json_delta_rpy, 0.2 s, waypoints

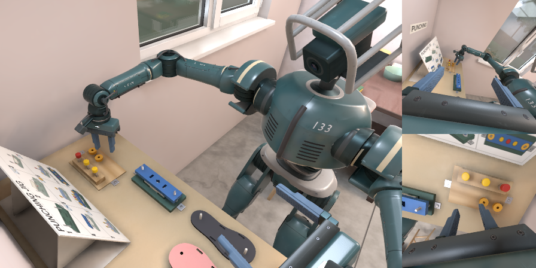R 471 -487 101, 6 5 -100, 59 -81 -1, 45. L 497 122 444, -13 -98 -18, -96 8 27, 110. Base. Camera 722 197 782, -56 -51 -66, -73 68 9

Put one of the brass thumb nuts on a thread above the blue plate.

{"right": {"position": {"x": 9.0, "y": -25.9, "z": -6.2}, "rotation": {"roll": -1.3, "pitch": 1.0, "yaw": 15.0}}, "left": {"position": {"x": 0.0, "y": 0.1, "z": 0.0}}, "base": {"forward": -0.3, "left": 0.0, "turn_left": 0.0}}
